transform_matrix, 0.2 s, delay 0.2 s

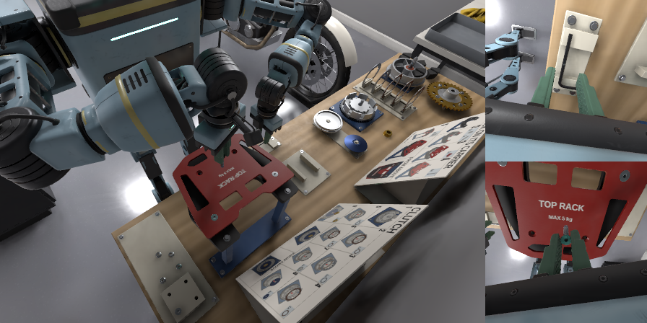R 438 -20 304, 0 0 -100, 33 -94 0, 15. L 319 248 61, 1 -1 -100, 100 -1 1, 31. Base. Camera 717 -216 771, -42 39 -82, 63 77 5
right matrix: 0.944 0.329 -0.004 0.438 0.329 -0.944 0.000 -0.020 -0.004 -0.001 -1.000 0.304; gripper: 0.015
left matrix: 0.008 1.000 0.011 0.319 1.000 -0.008 -0.005 0.248 -0.005 0.011 -1.000 0.061; gripper: 0.031
base: 0.000 0.000 0.000

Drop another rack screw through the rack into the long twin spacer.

right matrix: 0.941 0.338 -0.005 0.401 0.338 -0.941 0.000 0.045 -0.005 -0.001 -1.000 0.296; gripper: 0.000
left matrix: 0.008 1.000 0.011 0.318 1.000 -0.008 -0.006 0.248 -0.006 0.011 -1.000 0.061
